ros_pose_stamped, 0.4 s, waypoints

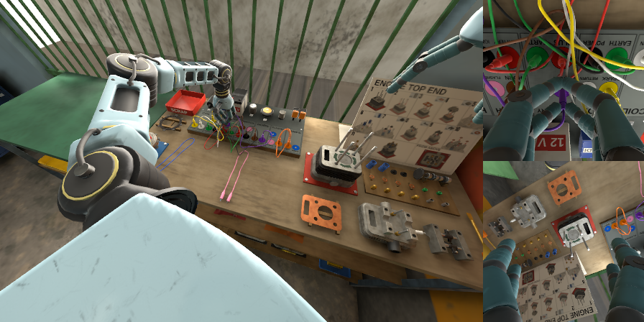R 548 -25 1226, 0 0 -100, 0 100 0, 112, tips 19 -66 131, 19 66 131, -19 66 131, -19 -66 131. L 509 523 888, 5 2 -100, -43 90 0, 0, tips 18 5 132, 19 -7 133, -19 -10 132, -19 9 131. Base. Head 43 54. Camera 108 52 1398, 43 40 -81, 68 -74 0
right_pose: {position: {x: 0.5478, y: -0.0246, z: 1.2262}, orientation: {x: 0.000, y: -1.000, z: 0.001, w: 0.001}}
right_gripper: {position: 0.1117}
right_thumb: {thumb_x: 0.0186, thumb_y: -0.0659, thumb_z: 0.1312}
right_index: {index_x: 0.0186, index_y: 0.0657, index_z: 0.1312}
right_middle: {middle_x: -0.0186, middle_y: 0.0657, middle_z: 0.1312}
right_ring: {ring_x: -0.0186, ring_y: -0.0657, ring_z: 0.1312}
left_pose: {position: {x: 0.5093, y: 0.5232, z: 0.8877}, orientation: {x: -0.220, y: 0.975, z: 0.006, w: 0.026}}
left_gripper: {position: 0.0000}
left_thumb: {thumb_x: 0.0184, thumb_y: 0.0048, thumb_z: 0.1320}
left_index: {index_x: 0.0186, index_y: -0.0072, index_z: 0.1327}
left_middle: {middle_x: -0.0186, middle_y: -0.0097, middle_z: 0.1316}
left_ring: {ring_x: -0.0186, ring_y: 0.0091, ring_z: 0.1312}
base: {forward: 0.0000, left: 0.0000, turn_left: 0.000}
head: {pan: 0.744, tilt: 0.938}

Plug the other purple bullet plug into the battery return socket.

right_pose: {position: {x: 0.5479, y: -0.0246, z: 1.2262}, orientation: {x: 0.000, y: -1.000, z: 0.001, w: 0.001}}
left_pose: {position: {x: 0.5070, y: 0.5209, z: 0.8865}, orientation: {x: -0.220, y: 0.975, z: 0.006, w: 0.026}}
left_thumb: {thumb_x: 0.0184, thumb_y: -0.0025, thumb_z: 0.1286}
left_index: {index_x: 0.0186, index_y: 0.0029, index_z: 0.1282}
left_middle: {middle_x: -0.0186, middle_y: -0.0003, middle_z: 0.1277}
left_ring: {ring_x: -0.0186, ring_y: -0.0003, ring_z: 0.1272}
